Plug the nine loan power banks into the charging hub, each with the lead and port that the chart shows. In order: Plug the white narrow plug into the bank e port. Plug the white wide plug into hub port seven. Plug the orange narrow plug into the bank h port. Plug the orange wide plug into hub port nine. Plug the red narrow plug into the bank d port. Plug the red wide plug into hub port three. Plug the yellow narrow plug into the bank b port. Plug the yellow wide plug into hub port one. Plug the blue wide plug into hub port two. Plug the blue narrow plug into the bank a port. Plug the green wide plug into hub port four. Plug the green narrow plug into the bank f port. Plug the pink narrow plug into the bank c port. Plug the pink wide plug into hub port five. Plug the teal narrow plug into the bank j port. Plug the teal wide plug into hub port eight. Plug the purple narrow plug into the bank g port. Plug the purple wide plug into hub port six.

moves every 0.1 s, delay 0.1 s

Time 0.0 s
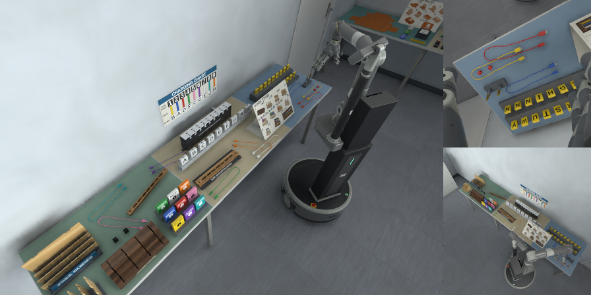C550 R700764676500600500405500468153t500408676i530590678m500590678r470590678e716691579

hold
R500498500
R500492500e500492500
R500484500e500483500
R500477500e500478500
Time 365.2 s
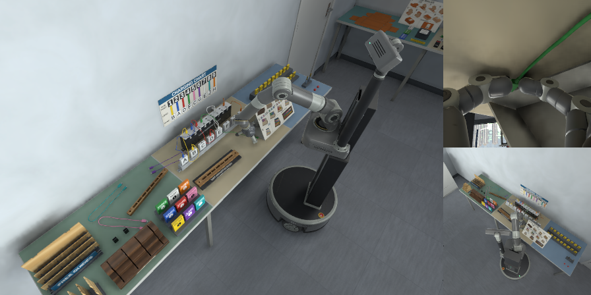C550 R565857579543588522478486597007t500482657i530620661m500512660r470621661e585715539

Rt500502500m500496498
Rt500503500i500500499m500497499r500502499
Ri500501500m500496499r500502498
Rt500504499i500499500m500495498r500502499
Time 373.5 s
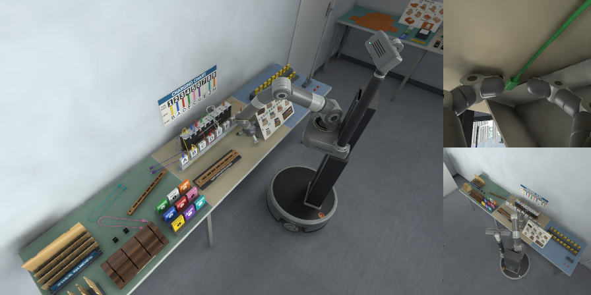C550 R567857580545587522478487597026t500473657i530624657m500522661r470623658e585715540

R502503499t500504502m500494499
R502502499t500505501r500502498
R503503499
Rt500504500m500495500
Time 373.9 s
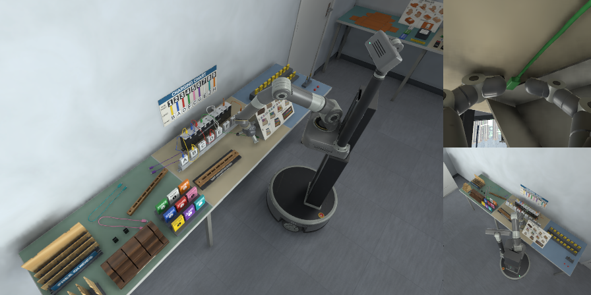C550 R567857579545586522478487597019t500476658i530624657m500518660r470623659e585715540

Rm500495500
Rt500502501
Rt500503501m500495500
Rt500504501m500495500
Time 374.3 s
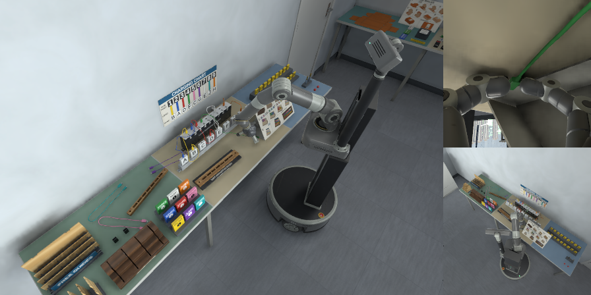C550 R567857579546586522478487597010t500480657i530624657m500513660r470622659e585715539

Rt500501500m500498499r500502498
Rt500501499i500497503m500495496r500499500
Ri500496504r500499501
Ri500495505r500499501
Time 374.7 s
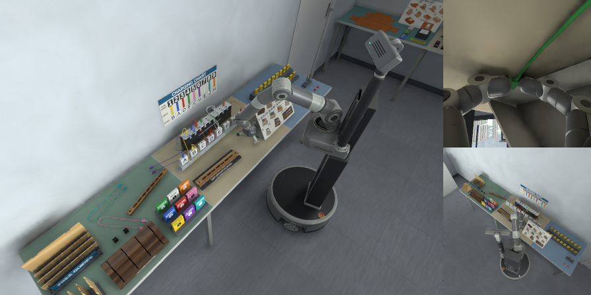C550 R567857579546586522478487597009t500481657i530624657m500512661r470621660e585715539

Ri500493506
Ri500496503m500496498r500500499
Ri500499500r500499500
Rt500503500i500499501m500495498r500499500
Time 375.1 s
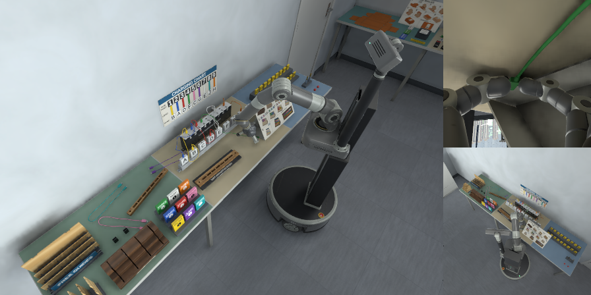C550 R567857579546586522478487597008t500480657i530619662m500511660r470619662e585715539

Ri500495504m500494497r500495504
R499501500501500500500t500504499i500493505m500493497
R497499497502500501500i500497502m500492496r500494505
R493499493502502501500t500505498i500496503m500492496r500494504
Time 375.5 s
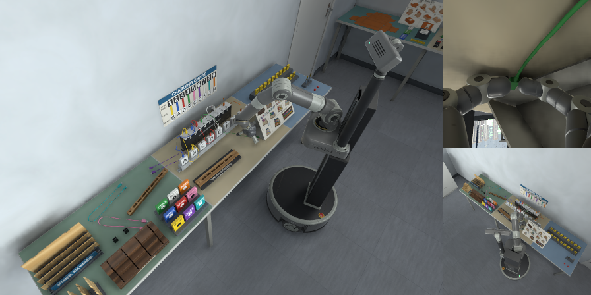C550 R567857579545586523478486597007t500481657i530617664m500511660r470615664e585715539

R487499488501504500500t500506498i500494504m500492496
R482499485500507500500t500507497i500493505m500491495r500495503
R478499482500509501500i500492505r500493504
R478500481499509501500i500492505m500489494r500492505
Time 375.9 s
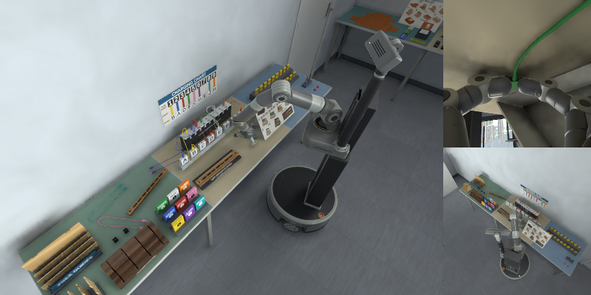C550 R562856575546586522484484597006t500481658i530611668m500510660r470609669e584717536

R478501480497509501500t500508496i500493504m500488493r500492505
R479501483497508501500t500509496i500494503m500487493r500493504
R483502486497505500500m500486492r500496502
R489502490497502500500t500510495m500485492
